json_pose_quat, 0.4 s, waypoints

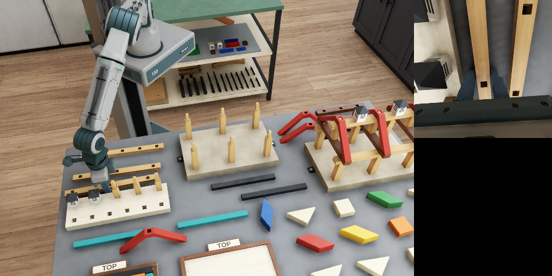R 362 -549 864, -1 0 -100, -74 68 0, 26. Base. Camera 1062 -903 1816, -42 55 -73, 82 58 -4
{"arm": {"position": [0.362, -0.549, 0.864], "rotation": [0.004, 0.401, -0.916, 0.000], "gripper": 0.026}, "base": [0.000, 0.000, 0.000]}

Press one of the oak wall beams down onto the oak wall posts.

{"arm": {"position": [0.362, -0.549, 0.879], "gripper": 0.000}}
